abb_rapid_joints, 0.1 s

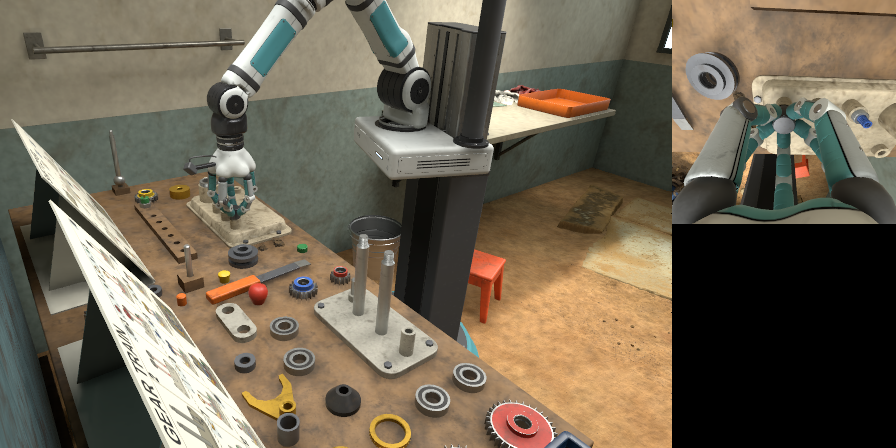R joints -22 31 106 0 43 142, 543 196 82, 0 0 -100, -51 -86 0, 20, tips 0 -18 146, 18 -6 146, 11 15 146, -11 14 146, -17 -6 146. Torso joints 652. Base. Camera 588 1257 572, -24 -86 -45, -97 25 4
MoveAbsJ [-21.9,30.7,105.9,0.2,43.3,142.1], vmax, fine, tool0;
g_MoveTo 20.3;
Set_thumb [0.0,-18.3,145.8];
Set_index [17.5,-5.8,145.8];
Set_middle [11.0,14.7,146.1];
Set_ring [-10.8,14.2,146.1];
Set_little [-17.4,-5.9,145.7];
Set_torso [651.6];
Set_base [0.0,0.0,0.0];

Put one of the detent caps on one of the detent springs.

MoveAbsJ [-21.9,30.6,105.8,0.2,43.6,164.6], vmax, fine, tool0;
g_MoveTo 5.3;
Set_thumb [0.0,-7.8,140.3];
Set_index [3.5,1.2,137.3];
Set_middle [3.5,1.2,137.6];
Set_ring [-2.8,1.2,137.6];
Set_little [-2.9,-1.9,137.2];
